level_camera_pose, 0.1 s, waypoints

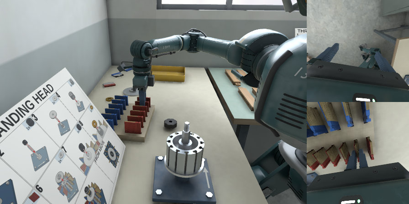R -40 390 760, 1 100 0, 15 0 99, 9. L 488 275 -75, 1 100 0, -90 1 43, 110. Base. Camera 449, 0 45 89, 100 0 0
R490598440501600500515500599009 L622569231501600500410501543110 B500500500

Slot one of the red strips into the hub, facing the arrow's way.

R490597440500600500516499599001 L622568231
